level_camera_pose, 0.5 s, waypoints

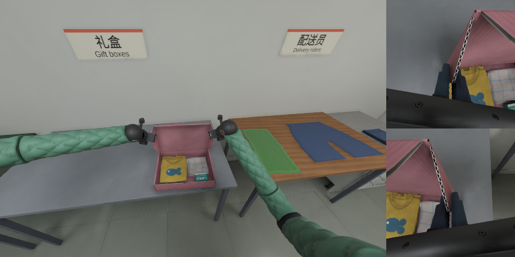R 128 559 626, -23 77 60, 93 0 36, 6. L -256 560 597, 15 76 63, 97 0 -22, 6. Base. Camera 818, 0 62 78, 100 0 0
R532640407477577560593500536006 L436640399515576563597500478006 B500500500

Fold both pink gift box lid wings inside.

R529640406491577564599499515008 L439640399501576565600499499008
